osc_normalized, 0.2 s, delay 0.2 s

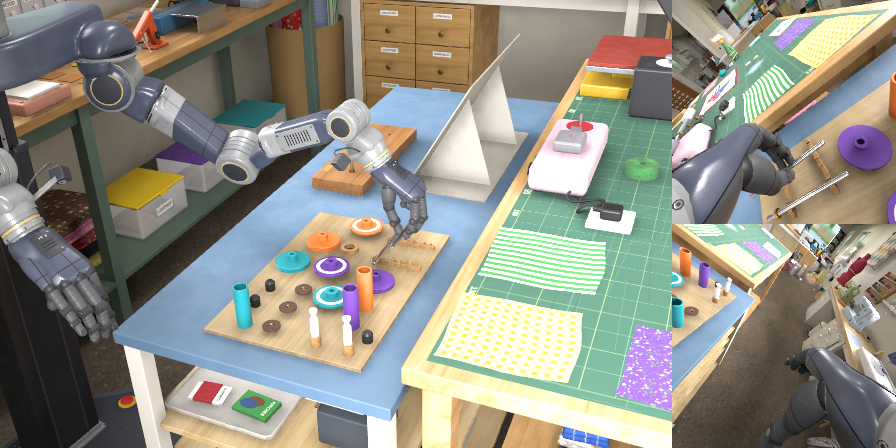R 457 -258 173, 0 0 -100, 100 0 0, 96, tips 15 -12 123, 21 106 124, 4 106 125, -13 107 122, -28 104 102. L 672 338 67, 0 0 -100, -99 -12 0, 2, tips 15 -39 125, 24 -56 125, 7 -56 126, -10 -41 57, -22 -41 52. Base. Camera 1282 -827 808, -48 73 -48, 85 53 -5

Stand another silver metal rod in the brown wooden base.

[0.000, 0.000, 0.000, 0.000, 0.000, 0.000, -1.00, 0.000, 0.000, 0.000, 0.000, 0.000, 0.000, 0.000, 0.000, 0.000, 0.000, 0.000, 0.000, 0.000, 0.000, 0.000, 0.000, 0.000, 0.000, 0.000, 0.000, 0.000, 0.99, 0.000, 0.000, 0.000, 0.000, 0.000, 0.000, 0.000, 0.000, 0.000, 0.000, 0.000, 0.000, 0.000, 0.000, 0.000, 0.000, 0.000, 0.000]
